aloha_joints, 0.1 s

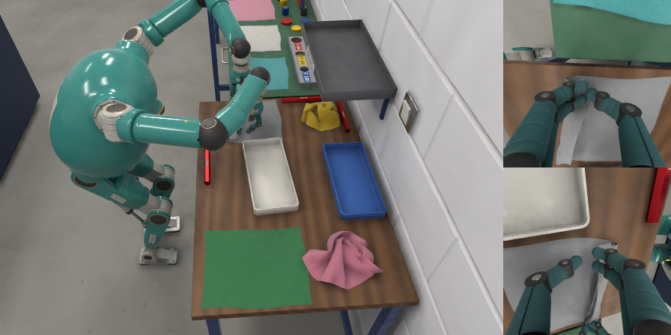R joints 117 54 -75 92 110 -98 -115, 487 -102 48, -24 0 -97, -97 -1 24, 14, tips 0 -16 144, 12 15 147, -12 14 147. L joints 139 58 -106 106 -69 70 68, 488 105 30, 0 0 -100, 100 0 0, 0, tips 0 7 144, 12 -6 145, -12 -7 145. Torso joints 368. Base. Camera 460 -1210 1045, 3 68 -74, 100 -6 -1
[2.429, 1.020, -1.856, 1.852, -1.201, 1.225, 1.190, 0.00, 0.000, 0.007, 0.144, 0.012, -0.006, 0.145, -0.012, -0.007, 0.145, 2.048, 0.940, -1.306, 1.604, 1.921, -1.705, -2.011, 0.11, 0.000, -0.016, 0.144, 0.012, 0.015, 0.147, -0.012, 0.014, 0.147, 0.368, 0.000, 0.000, 0.000]

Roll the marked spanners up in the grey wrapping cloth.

[2.431, 1.021, -1.855, 1.853, -1.200, 1.226, 1.190, 0.00, 0.000, 0.006, 0.144, 0.012, -0.005, 0.145, -0.012, -0.006, 0.145, 2.054, 0.897, -1.339, 1.484, 2.027, -1.774, -2.073, 0.14, 0.000, -0.019, 0.145, 0.012, 0.017, 0.148, -0.012, 0.017, 0.147, 0.367, 0.000, 0.000, 0.000]
